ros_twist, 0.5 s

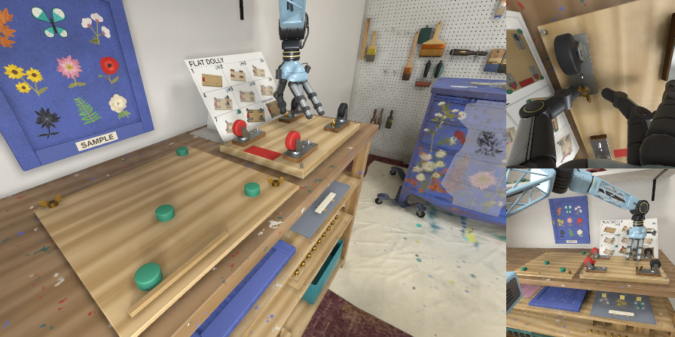R 659 -556 72, 0 -1 -100, -90 44 0, 40, tips 0 -33 176, 30 125 157, 0 30 178, -30 125 157. Base. Camera 357 304 321, 42 -77 -48, -89 -46 -4

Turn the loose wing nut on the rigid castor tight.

twist: {linear: {x: -0.067, y: 0.031, z: -0.002}, angular: {x: 0.00, y: 0.00, z: 0.00}}
gripper: {position: 0.041}
thumb: {thumb_x: 0.000, thumb_y: 0.000, thumb_z: 0.000}
index: {index_x: 0.000, index_y: 0.000, index_z: 0.000}
middle: {middle_x: 0.000, middle_y: 0.000, middle_z: 0.000}
ring: {ring_x: 0.000, ring_y: 0.000, ring_z: 0.000}
cmd_vel: {linear: {x: 0.000, y: 0.000}, angular: {z: 0.000}}
